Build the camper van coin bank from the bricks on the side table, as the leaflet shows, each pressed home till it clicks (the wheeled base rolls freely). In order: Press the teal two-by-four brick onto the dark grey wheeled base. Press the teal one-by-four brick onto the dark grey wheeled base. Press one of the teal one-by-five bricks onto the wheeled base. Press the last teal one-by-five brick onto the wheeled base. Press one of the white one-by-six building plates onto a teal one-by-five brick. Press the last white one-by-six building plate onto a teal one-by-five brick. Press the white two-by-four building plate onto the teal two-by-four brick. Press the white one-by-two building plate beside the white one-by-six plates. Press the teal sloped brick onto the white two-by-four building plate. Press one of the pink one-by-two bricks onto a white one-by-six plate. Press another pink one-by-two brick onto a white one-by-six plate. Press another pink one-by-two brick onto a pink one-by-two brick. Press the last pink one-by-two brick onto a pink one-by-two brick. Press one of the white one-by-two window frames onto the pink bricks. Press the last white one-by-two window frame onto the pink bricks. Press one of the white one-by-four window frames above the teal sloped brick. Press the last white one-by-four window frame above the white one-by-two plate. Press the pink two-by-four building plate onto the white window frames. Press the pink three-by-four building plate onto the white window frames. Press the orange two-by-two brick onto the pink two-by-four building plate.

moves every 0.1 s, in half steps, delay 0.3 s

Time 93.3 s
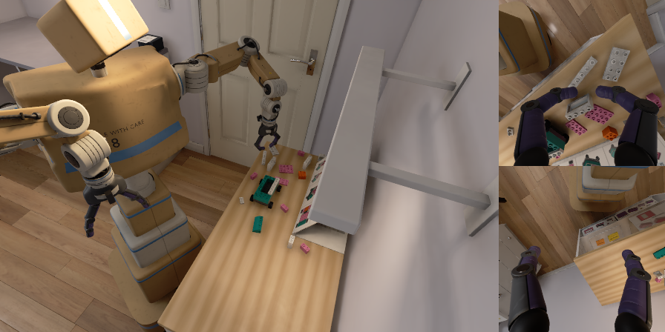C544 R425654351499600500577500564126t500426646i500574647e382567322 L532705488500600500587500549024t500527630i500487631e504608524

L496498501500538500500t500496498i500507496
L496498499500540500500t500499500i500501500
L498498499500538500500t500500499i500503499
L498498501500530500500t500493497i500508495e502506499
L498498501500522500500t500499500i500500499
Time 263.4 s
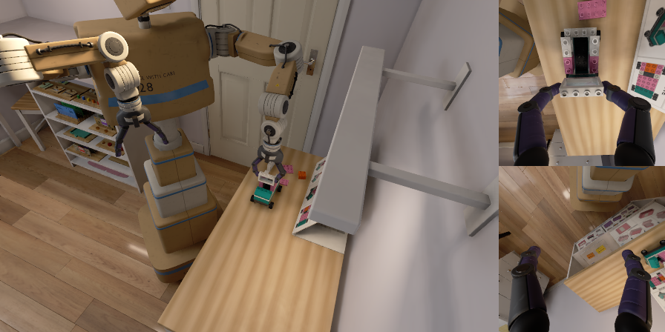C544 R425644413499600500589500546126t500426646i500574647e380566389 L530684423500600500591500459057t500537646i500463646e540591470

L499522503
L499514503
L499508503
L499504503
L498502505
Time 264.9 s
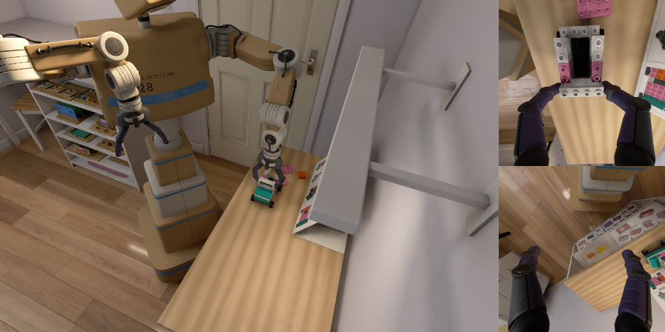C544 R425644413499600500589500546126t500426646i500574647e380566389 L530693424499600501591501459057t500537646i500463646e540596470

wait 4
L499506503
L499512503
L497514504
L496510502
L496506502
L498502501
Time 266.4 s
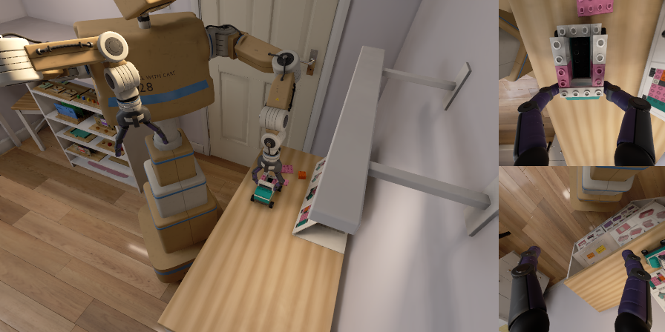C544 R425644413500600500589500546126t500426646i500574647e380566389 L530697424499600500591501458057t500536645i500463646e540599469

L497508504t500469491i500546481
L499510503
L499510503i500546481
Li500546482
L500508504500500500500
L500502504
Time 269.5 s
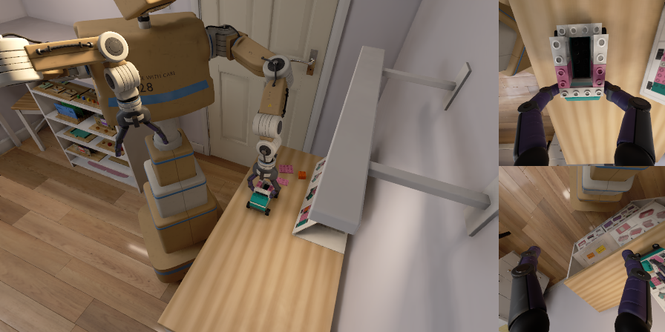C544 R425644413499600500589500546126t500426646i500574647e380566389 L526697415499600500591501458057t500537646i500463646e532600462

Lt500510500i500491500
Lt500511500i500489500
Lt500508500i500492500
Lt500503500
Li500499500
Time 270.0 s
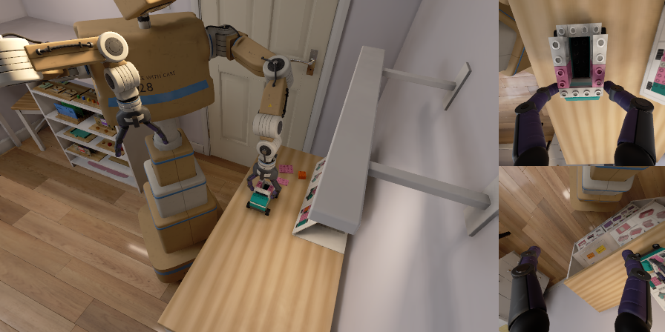C544 R425644413499600500589500546126t500426646i500574647e380566389 L526697415499600500591501459071t500544646i500457646e532600462

hold
L498490501i500501500
L499478503
L497464504
L498450505e504464503
L499444512500494500500
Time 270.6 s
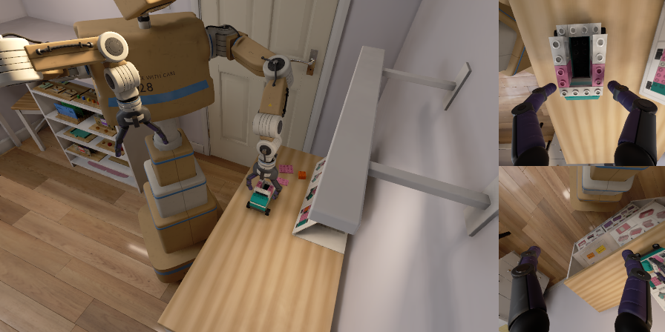C544 R425644413499600500589500546126t500426646i500574647e380566389 L526696415499600500591501459082t500549646i500451646e532600462

L502448521500486500500
L506464533500478500500
L508482545503470501500
L509498552503464501500
L509506552500462500500
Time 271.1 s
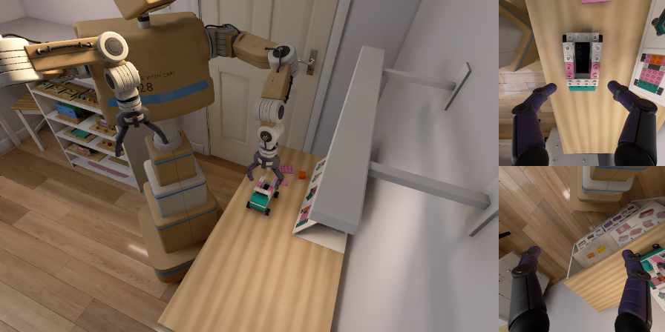C544 R425644413500600500589500546126t500426646i500574647e380566389 L527685418499600499594500465081t500549646i500452646e536592465

L509512552500460500500
L509514552500460500500
L509514552502460499500
L510512549503462501500
L510512549501462502500
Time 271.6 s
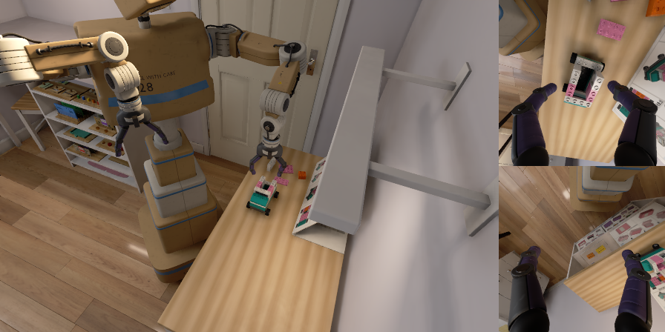C544 R425644413499600500589500546126t500426646i500574647e380566389 L530686431499600499600501498081t500549646i500452646e545593476

L508514550500460500500
L508514550500460500500
L508514550500460500500
L508514550502462499500e513506538
L508512550502462499500
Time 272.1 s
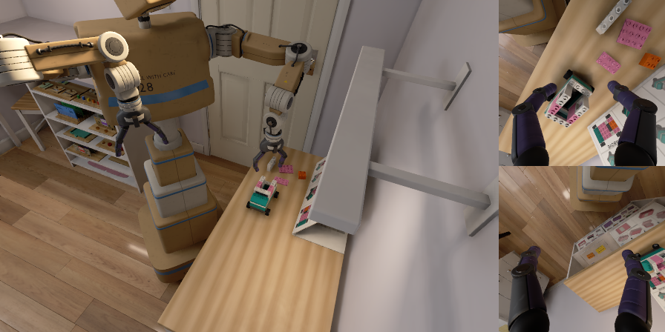C544 R425644413499600500589500546126t500426646i500574647e380566389 L533690444499600500594501534081t500549646i500452646e551597487

L508512550500462500500
L509514547500462500500
L509514547500462500500
L508516550502460499500
L508516550502462499500
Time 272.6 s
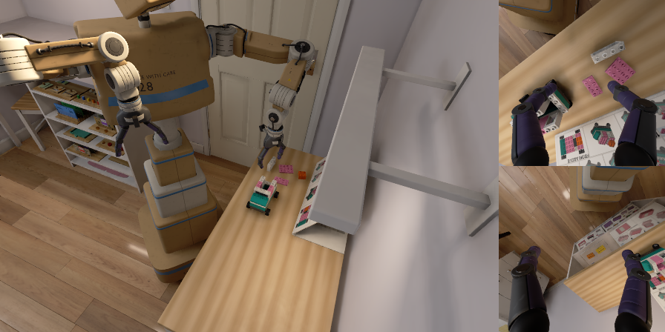C544 R425644413499600500589500546126t500426646i500574647e380566388 L536695456499600500577501564081t500549646i500452646e555599498

L507516548500466500500
L507516539500474500500
L505518531500482500500
L503514519
L500506509500496500500
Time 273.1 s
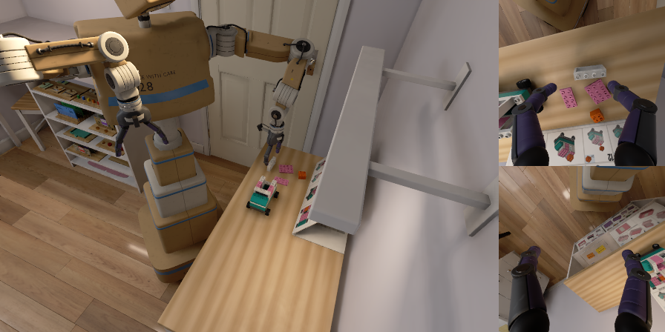C544 R425644413499600500589500546126t500426646i500574647e380566388 L539700469500600500551500586081t500549646i500452646e557602510

hold
hold
hold
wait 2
L496496497
hold
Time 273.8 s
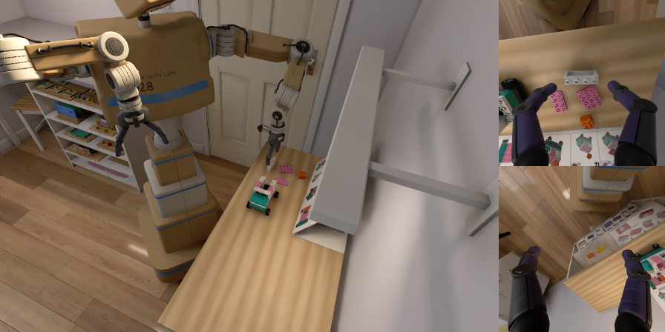C544 R425644413499600500589500546126t500426646i500574647e380566388 L540702472499600500545500589081t500549646i500452646e557604514

hold
hold
L496504502499502498500
L496514502
L496528502
L497538504
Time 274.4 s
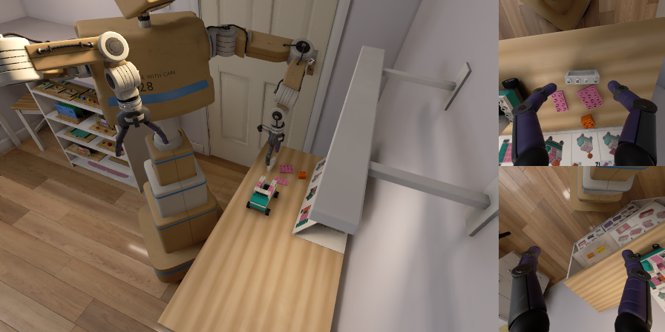C544 R425644413499600500589500546126t500426646i500574647e380566388 L540702472500600500545500589081t500549646i500452646e557604514

L496532502
L498520501
L498508501
hold
hold
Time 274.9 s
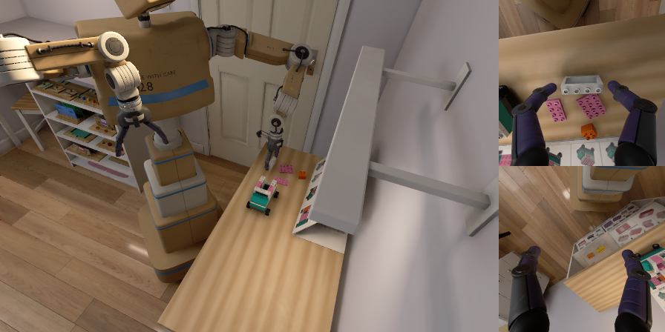C544 R425644413499600500589500546126t500426646i500574647e380566388 L539711472500600500546500589081t500549646i500452646e556608512

Lt500495500i500506500
hold
hold
Lt500498500i500505500
Lt500498500i500505500
Li500505500
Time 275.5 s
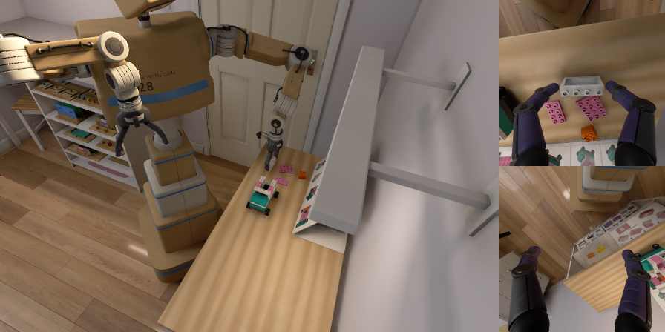C544 R425644413499600500589500546126t500426646i500574647e380566388 L539711472500600500546500589073t500545646i500456646e556609512

Lt500495500i500505500
Lt500495500i500505500
Lt500495500i500505500
Li500506500
Lt500487498i500519496
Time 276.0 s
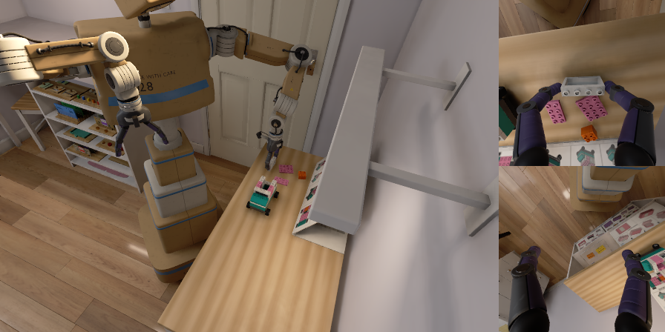C544 R425644413499600500589500546126t500426646i500574647e380566388 L539711472500600500546500589063t500542646i500462646e556609512

Lt500478496i500532491
Lt500474494i500536488
L498486501t500473493i500537488
L498474501
L497464499500504500500e504478498
L496458497502510499500
L496456493502522499500
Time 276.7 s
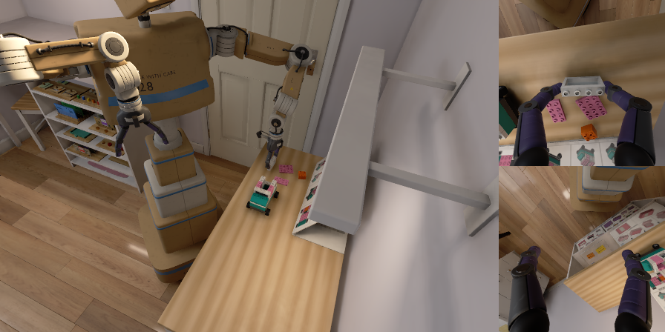C544 R425644413499600500589500546126t500426646i500574647e380566388 L539710472500600500546500589057t500538646i500465646e556608512

L496458488500530500500
L496462484500536500500
L493464479500540500500
L492466472500540500500
L493470470502540499500
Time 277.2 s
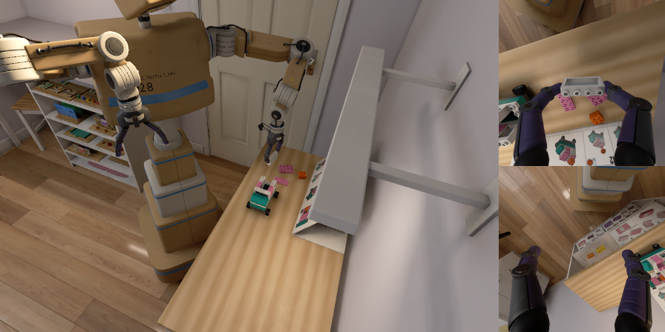C544 R425644413499600500589500546126t500426646i500574647e380566389 L539700470500600500561500579057t500538646i500465646e557603512

L495474469502538499500
L493476465500538500500
L493480465500540500500
L492480464500540500500
L492482464500538500500
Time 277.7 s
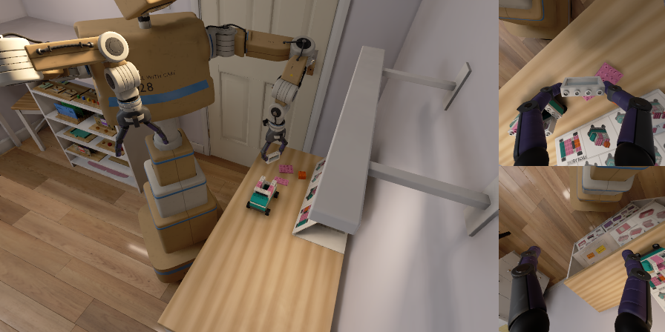C544 R425644413499600500589500546126t500426646i500574647e380567389 L538693462500600500585500553057t500538646i500465646e557599506

L491482462500540500500e491484457
L492482464500538500500
L494482463499538498500
L493482465499538498500
L492482464500540500500
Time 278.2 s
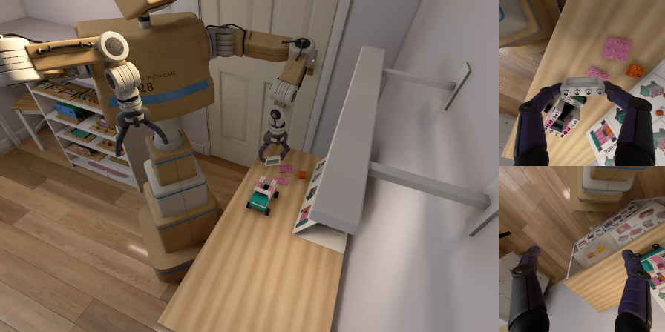C544 R425644413499600500589501546126t500426646i500574647e380567389 L537689452500600500598500518057t500538646i500465646e555596497

L492484464500540500500
L491486462497538499500
L491486462497538499500
L492488464500536500500
L492494468500528500500
